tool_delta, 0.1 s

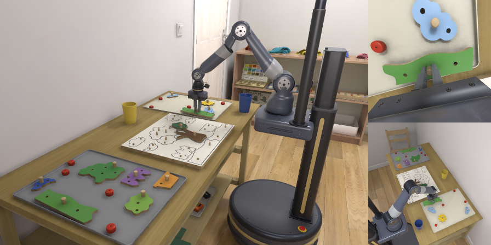R 87 590 1596, 0 100 0, 88 0 -47, 14. Base. Camera 1449, 0 39 92, 100 -1 0

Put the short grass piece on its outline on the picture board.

R493508472500500494486 B500500500
